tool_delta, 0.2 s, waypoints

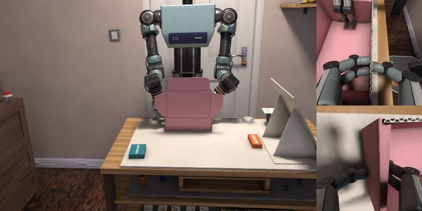R 26 570 1415, 28 96 -4, 95 -28 -10, 5, tips 0 -10 122, 12 12 132, -12 12 132. L 191 539 1470, -69 72 5, 8 1 100, 0, tips 0 10 128, 12 -5 129, -12 -5 129. Base. Camera 592, -1 32 95, 100 3 0

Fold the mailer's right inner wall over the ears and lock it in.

R501500505501500501496t500512492i500490496m500489494 L498501504500500499501t500488493i500512493m500511492 B500500500
